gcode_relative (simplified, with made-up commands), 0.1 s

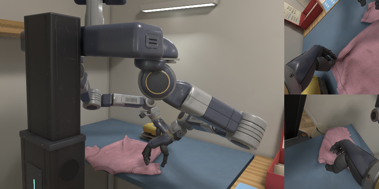R 325 -57 37, 2 6 -100, -42 91 5, 50, tips 15 14 124, 21 79 126, 4 79 125, -13 79 121, -28 81 109. L 553 59 22, 4 9 -100, -10 99 8, 0, tips 20 -49 121, 29 -58 126, 4 -51 123, -12 -49 122, -27 -51 110. Base. Camera -482 -603 484, 78 61 -16, 62 -78 4

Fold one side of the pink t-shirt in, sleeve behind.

T1 G91 G1 X0.3 Y-0.1 Z-0.2 A0.0 B0.0 C0.6 S49.1
T1 M100 (thumb) 0.0 0.8 1.3
T1 M100 (index) -0.8 -1.9 -0.8
